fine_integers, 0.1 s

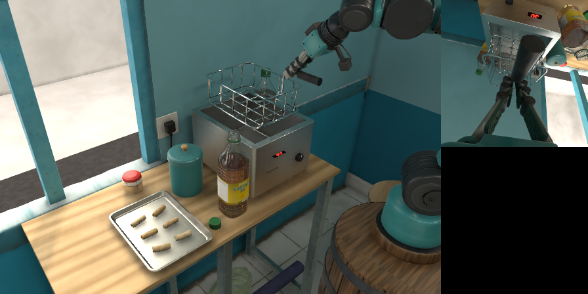R 593 91 397, 65 0 -76, 0 100 0, 6. Camera -51 856 780, 66 -52 -54, -63 -78 0
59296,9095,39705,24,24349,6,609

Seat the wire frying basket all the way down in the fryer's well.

59361,8925,38612,1,24285,-57,0
